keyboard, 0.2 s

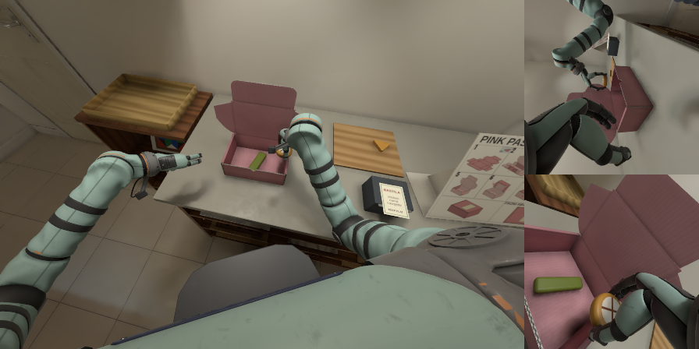R 84 474 399, 0 100 1, -12 -1 99, 51, tips 13 5 105, 17 68 105, 3 70 105. L -224 465 340, 8 74 67, -97 20 -11, 41, tips 13 -13 105, 18 -66 105, 3 -67 105. Base. Head -14 53. Camera 1397, 2 85 53, 100 -2 0

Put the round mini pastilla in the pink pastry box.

R> a47 r2 w9 e5 x15
